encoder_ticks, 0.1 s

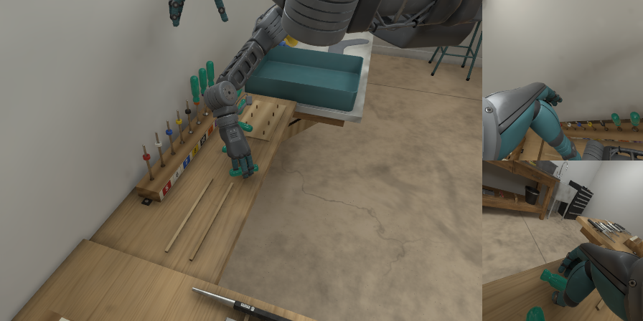R joints 44 7 -74 67 79 -58 -52, 421 112 24, -12 -2 -99, -16 99 0, 38, tips 15 20 124, 23 73 125, 6 72 125, -10 40 66. L joints 91 23 -78 108 58 -96 79, 514 -7 422, 0 0 -100, -100 0 0, 96, tips 15 12 123, 21 -106 124, 4 -106 125, -13 -107 122. Torso joints 618. Base. Camera 532 822 667, -11 -75 -65, -99 14 0
2549,2130,1207,2805,2943,1383,1451,38,15,20,124,23,73,125,6,72,125,-10,40,66,3087,2312,1160,3273,2707,953,2949,96,15,12,123,21,-106,124,4,-106,125,-13,-107,122,618,0,0,2048

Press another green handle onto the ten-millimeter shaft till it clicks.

2544,2125,1206,2794,2942,1388,1441,32,15,23,124,23,69,125,6,67,125,-10,40,65,3087,2312,1160,3272,2707,953,2949,96,15,12,123,21,-106,124,4,-106,125,-13,-107,122,618,0,0,2048
